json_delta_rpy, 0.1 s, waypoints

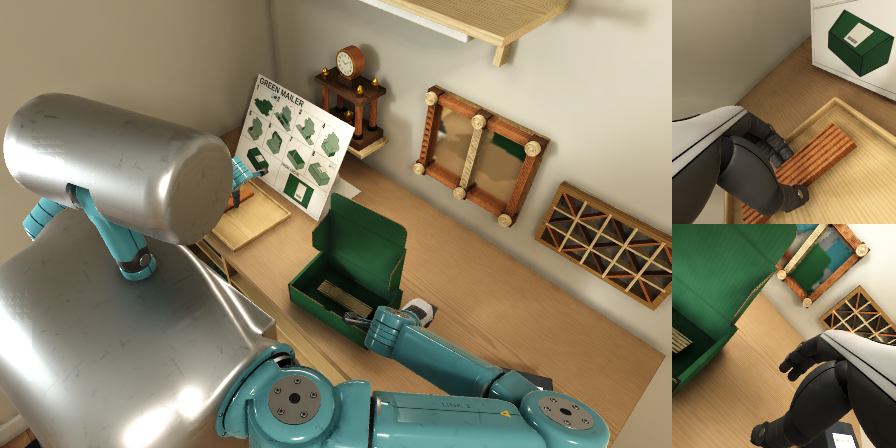R 391 -207 159, 9 0 -100, 100 0 9, 68, tips 15 5 124, 21 88 125, 4 88 126. L 502 509 20, 6 3 -100, -11 -99 -4, 31, tips 15 -22 124, 21 -67 125, 4 -67 125. Base. Camera -79 -398 1000, 53 44 -73, 64 -77 0

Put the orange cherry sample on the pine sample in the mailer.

{"right": {"position": {"x": 0.2, "y": -0.1, "z": -0.2}, "rotation": {"roll": 0.0, "pitch": 0.2, "yaw": 0.3}, "thumb": {"thumb_x": 0.1, "thumb_y": 0.3, "thumb_z": 0.0}, "index": {"index_x": 0.0, "index_y": 0.3, "index_z": 0.2}, "middle": {"middle_x": 0.1, "middle_y": -0.5, "middle_z": 0.0}}, "left": {"position": {"x": -0.8, "y": -0.6, "z": 16.0}, "rotation": {"roll": 0.4, "pitch": -0.1, "yaw": -0.8}, "grip": 0.17, "thumb": {"thumb_x": 1.7, "thumb_y": -20.7, "thumb_z": -4.8}, "index": {"index_x": -0.4, "index_y": 11.6, "index_z": -3.0}, "middle": {"middle_x": 0.2, "middle_y": 6.4, "middle_z": -2.5}}, "base": {"forward": 0.0, "left": -0.1, "turn_left": 0.0}}
